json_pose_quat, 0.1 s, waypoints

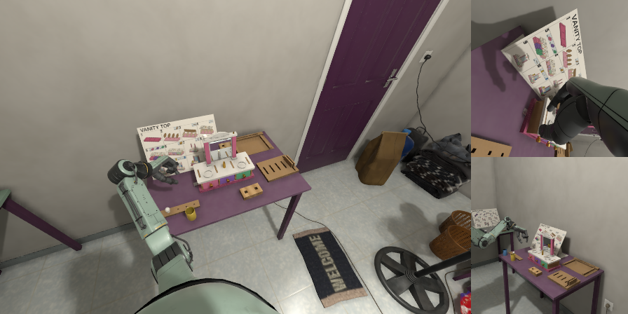R 723 10 155, -13 -56 -82, 96 -29 4, 20, tips 20 29 149, 20 83 150, 8 52 89, -13 48 79. Base. Head -23 43. Camera 106 -33 805, 67 -29 -69, -40 -92 0
{"arm": {"position": [0.723, 0.010, 0.155], "rotation": [0.196, 0.769, 0.563, -0.230], "gripper": 0.020, "thumb": [0.020, 0.029, 0.149], "index": [0.020, 0.083, 0.150], "middle": [0.008, 0.052, 0.089], "ring": [-0.013, 0.048, 0.079]}, "base": [0.000, 0.000, 0.000], "head": [-0.409, 0.759]}

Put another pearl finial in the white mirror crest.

{"arm": {"position": [0.680, 0.055, 0.102], "rotation": [0.200, 0.771, 0.560, -0.228], "gripper": 0.019, "index": [0.020, 0.083, 0.151]}, "head": [-0.409, 0.775]}
